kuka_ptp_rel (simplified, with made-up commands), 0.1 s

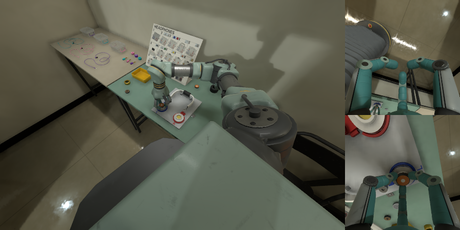R joints 61 53 -69 107 -144 112 149, 461 -295 38, 0 0 -100, 71 71 0, 28, tips 0 -21 146, 20 12 146, -19 11 146. L joints 74 80 -60 134 -127 128 74, 314 370 199, 0 0 -100, 42 91 0, 22, tips 0 19 133, 17 -10 132, -17 -9 133. Torso joints 360. Base. Head -41 55. Camera 78 -46 583, 42 -37 -82, -66 -75 0

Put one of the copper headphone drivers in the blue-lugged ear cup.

R: GRIP(34.3)
R: SET_thumb({thumb_x 0.0, thumb_y -1.4, thumb_z 0.2})
R: SET_index({index_x 1.5, index_y 1.4, index_z 0.2})
R: SET_middle({middle_x -0.5, middle_y 1.4, middle_z 0.2})
L: GRIP(22.4)
